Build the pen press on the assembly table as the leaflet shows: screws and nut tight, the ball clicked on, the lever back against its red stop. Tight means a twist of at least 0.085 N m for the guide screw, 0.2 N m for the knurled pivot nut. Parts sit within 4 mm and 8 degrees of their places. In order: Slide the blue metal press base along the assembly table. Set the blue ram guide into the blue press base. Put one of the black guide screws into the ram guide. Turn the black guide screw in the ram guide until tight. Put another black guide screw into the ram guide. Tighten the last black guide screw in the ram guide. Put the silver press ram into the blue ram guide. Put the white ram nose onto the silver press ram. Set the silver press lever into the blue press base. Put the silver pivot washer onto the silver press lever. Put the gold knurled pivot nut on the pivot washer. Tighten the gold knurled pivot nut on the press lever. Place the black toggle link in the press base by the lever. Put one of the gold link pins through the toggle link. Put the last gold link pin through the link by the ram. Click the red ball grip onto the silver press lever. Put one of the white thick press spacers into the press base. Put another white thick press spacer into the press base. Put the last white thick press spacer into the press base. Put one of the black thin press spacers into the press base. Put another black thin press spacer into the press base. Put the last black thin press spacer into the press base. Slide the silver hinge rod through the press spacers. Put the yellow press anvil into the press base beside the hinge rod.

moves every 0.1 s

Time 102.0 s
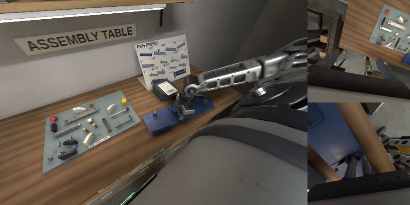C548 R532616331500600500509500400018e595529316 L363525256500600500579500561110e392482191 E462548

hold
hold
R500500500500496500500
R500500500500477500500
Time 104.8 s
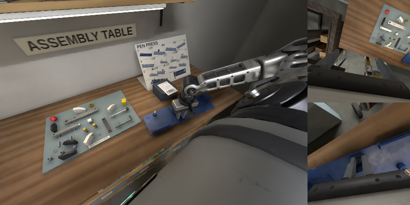C548 R532617331500600501407501464018e595529316 L363525256500600500579500561110e392482191 E462548

R500500500499446500500
R500500500499445500500
R500500500500449500500
R500500500500469500500
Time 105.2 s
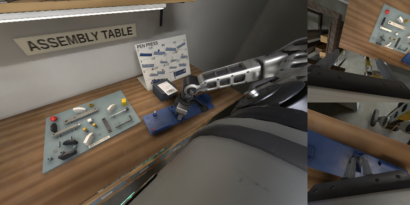C548 R532617331500600500457500410018e595529316 L363525256500600500579500561110e392482191 E462548

R500500500500489500500
hold
hold
R500500500500501500482
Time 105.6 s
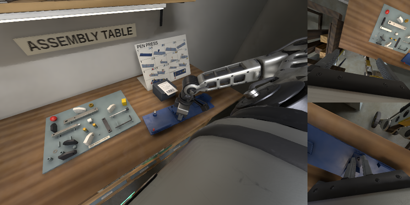C548 R532617331500600500461500408018e595529316 L363525256500600500579500561110e392482191 E462548

hold
hold
hold
R500500500500504500500
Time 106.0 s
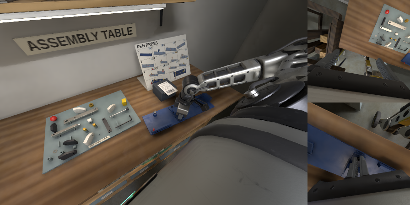C548 R532617331500600500460500408008e595529316 L363525256500600500579500561110e392482191 E462548

R500500500500523500500
R500500500500543500500
R500500500500552500500
R500500499500554500500
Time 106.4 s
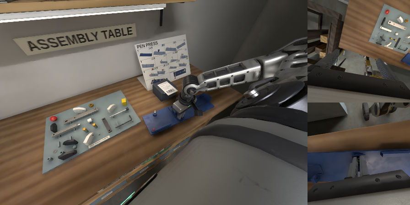C548 R532617331500600500413500451008e595529316 L363525256500600500579500561110e392482191 E462548

R500500499500555500500
R500500499500555500500
R500500499500554500500
R499500499500554500500
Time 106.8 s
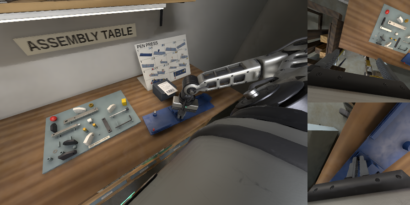C548 R533617331501600500405500531008e595529316 L363525256500600500579500561110e392482191 E462548

R499500499500555500500
R499500499500555500500
R499500499500554500500
R499500499500554500500
